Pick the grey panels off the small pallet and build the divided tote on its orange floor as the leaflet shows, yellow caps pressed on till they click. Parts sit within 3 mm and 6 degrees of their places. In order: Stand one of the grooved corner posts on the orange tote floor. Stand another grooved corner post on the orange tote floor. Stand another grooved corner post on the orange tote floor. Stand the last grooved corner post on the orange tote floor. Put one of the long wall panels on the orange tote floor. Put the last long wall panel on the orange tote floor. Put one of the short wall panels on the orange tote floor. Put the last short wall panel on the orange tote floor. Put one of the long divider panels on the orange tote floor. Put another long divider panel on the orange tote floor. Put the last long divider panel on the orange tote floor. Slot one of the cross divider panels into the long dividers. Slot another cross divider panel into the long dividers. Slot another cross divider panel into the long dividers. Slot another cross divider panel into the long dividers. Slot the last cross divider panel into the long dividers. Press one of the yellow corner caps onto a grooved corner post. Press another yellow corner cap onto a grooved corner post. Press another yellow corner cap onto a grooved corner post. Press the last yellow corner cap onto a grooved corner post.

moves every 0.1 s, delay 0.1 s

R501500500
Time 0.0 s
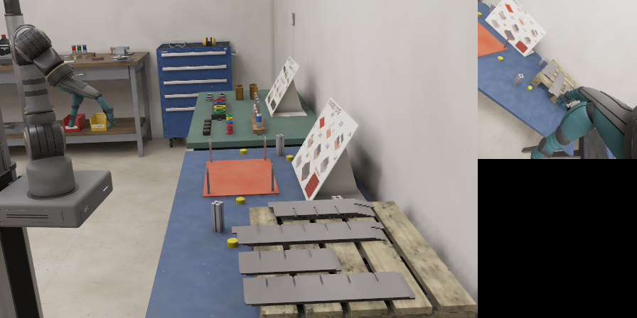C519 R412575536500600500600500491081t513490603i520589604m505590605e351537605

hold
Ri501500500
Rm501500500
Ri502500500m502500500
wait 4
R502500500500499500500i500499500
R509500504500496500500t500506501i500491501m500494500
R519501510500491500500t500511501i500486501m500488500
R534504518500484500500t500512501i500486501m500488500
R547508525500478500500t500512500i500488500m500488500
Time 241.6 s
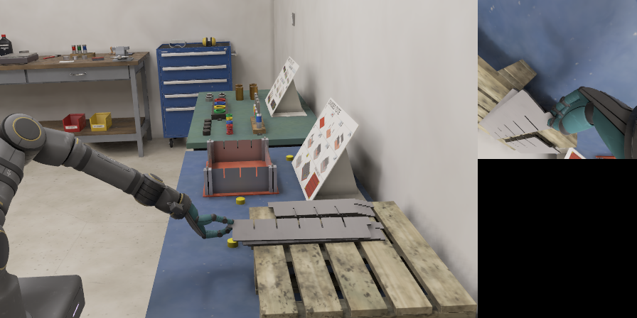C519 R493638527599500511498598518000t513535604i520545605m506545605e391570485

R501480492533506503500
R501481490533504502500
R501481488534502502500e480507501
R501482486534501502500
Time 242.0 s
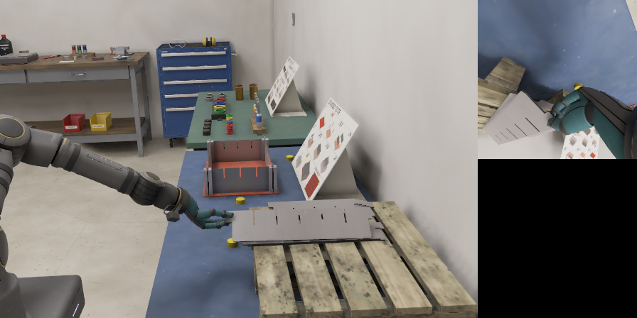C519 R493633524600500505497585552000t513535604i520545605m506545605e384570485

R502483485534500501500
R502485483534500501500
R502487482534500501500
R502489480534500501500
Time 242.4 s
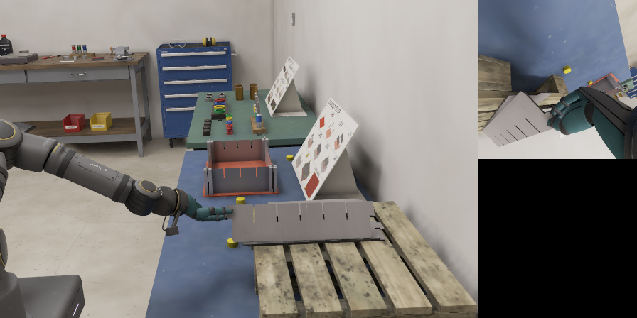C519 R493627520600500505496559580000t513535604i520545605m506545605e380572485

R502491479534500501500
R502493479533500501500
R502496479532500501500
R502497481528500501500
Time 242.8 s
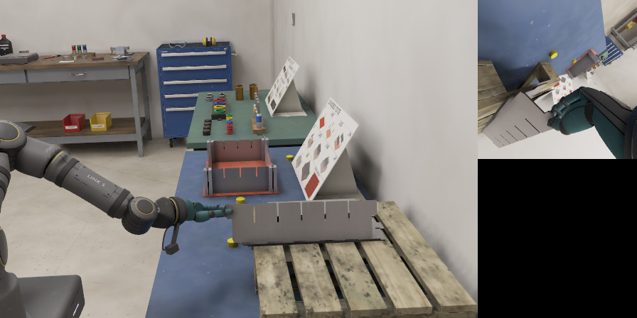C519 R493625513600500505495525597000t513535604i519545605m506545605e381573486

R502499485522500501500
R501499490514500501500
R501500494
R501500497503500500500
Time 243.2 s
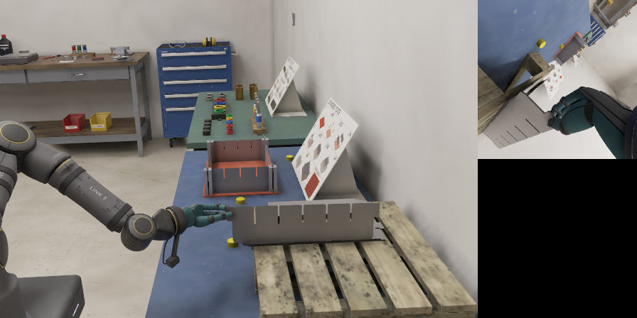C519 R493624509600500505495501600000t512535604i519545605m506545605e386574487

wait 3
Rt501507498i500497499m499496498
Rt501500500i500500501m500499500
Rt500499500i500501500m500501500
Rt500499500i500502500m500502500
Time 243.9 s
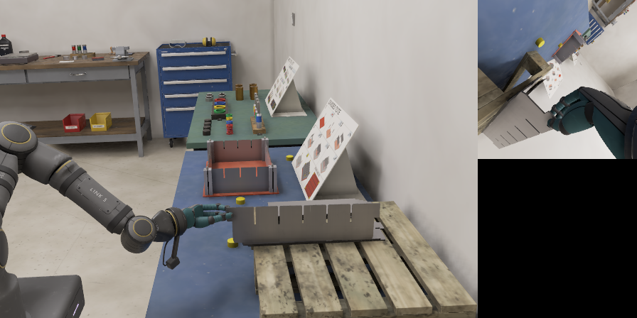C519 R494624509600500505495500600000t512533604i520546606m505546606e386574487

Rt500499499i500503499m500503499
Rt500498500i500503500m500503500
Rt500496500i500503500m500504500
hold
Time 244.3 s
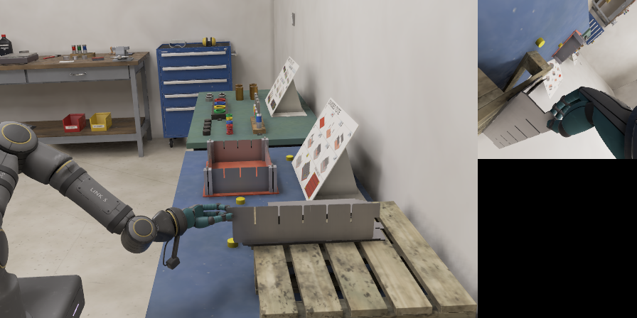C519 R494624509600500505495500600005t512531604i520549605m505549605e386574487

Rt500497500i500502500
Rm500501500
R502499499500501503500
R504499499500501508500
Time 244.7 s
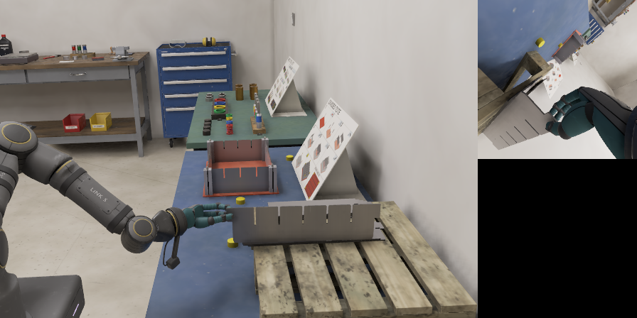C519 R494624509600500505495500600011t512528604i520551605m505551605e386574487

R507498500500501515500e507478489
R511498500500501523500e514466482
R514497500499501529500t501499500e522457474
R516496499499501532500e529453466
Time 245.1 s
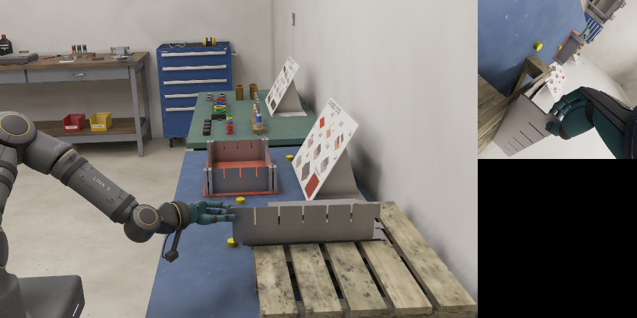C519 R496625509598522504497499600011t512528604i520551605m505551605e390565482

R517496498499501534500e536454460
R517496498499501534500
R521495499499501533500
R527494499499501531500
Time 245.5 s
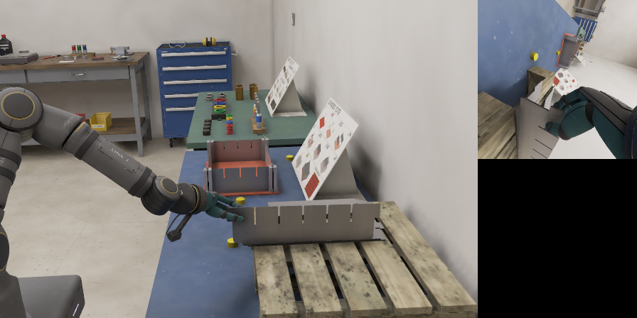C519 R500626509585553502498499600012t513527604i520551605m505551605e398554473

R536493498499501526500
R544495498499501520500
R548499497499501516500
R549502498499500514500e541536512
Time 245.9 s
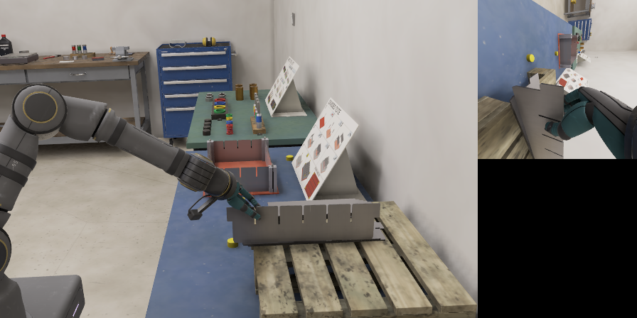C519 R511624510568574501499500600012t513527604i520551605m505551605e413551464

R549503498500500513500
R549503499500500512500
R545503499500500511500
R538502499500500509500
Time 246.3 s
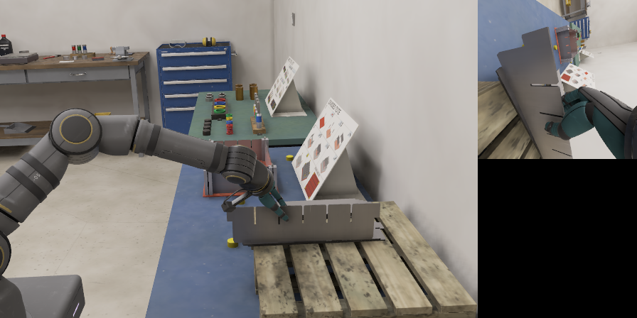C519 R527625509556583500499500600012t513527604i520551605m505551605e428564467

R527502499500500506500t500504500i500496500m500495500
R515501499501500503500
R506500500t500504500i500496500m500495500
Rt500504500i500495500m500495500
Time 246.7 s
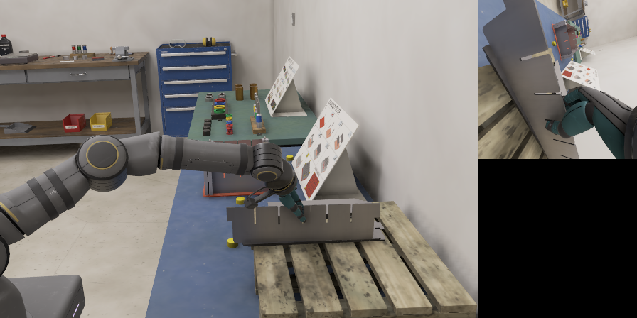C519 R536626509550587500499500600004t513530604i520548605m505547605e440577464

Rt499504500m500495500
Rt499504500i500495500
Rt500503499i500499499m500498499
Rt501510496i499496498m499496497
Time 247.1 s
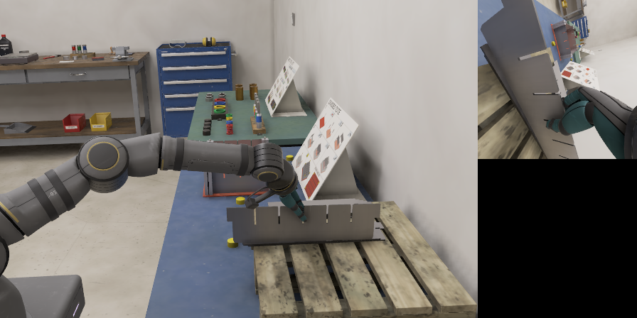C519 R536626509550587500499500600000t513531605i520544606m506544606e440577464

R501495499t502516492i498494496m499493495
R500486499t502517493i498493497m499492495
R500475499i498492497
R499465499
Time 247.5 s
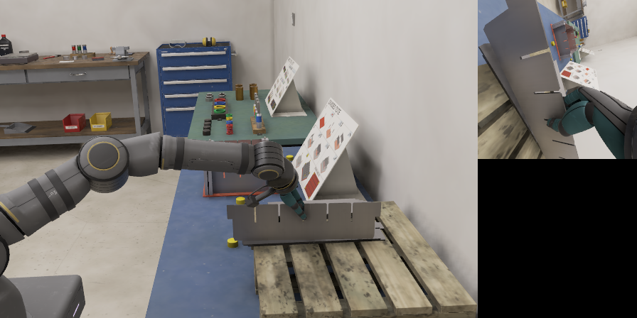C519 R536624509550587500499500600000t513534604i520544605m505544605e440577464

R500462499t501515494m499492496
R500466499
R500475498
hold
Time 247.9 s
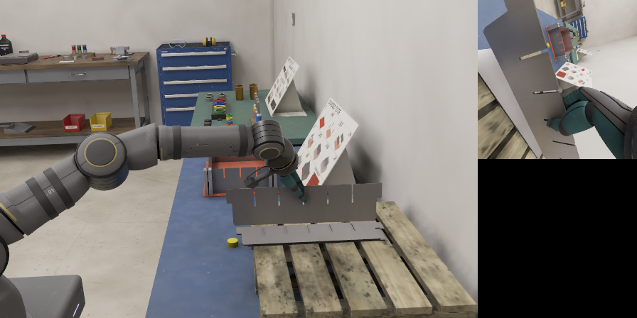C519 R536613509550587500499500600000t514534604i520544605m505544605e440574462

hold
hold
hold
R496490499
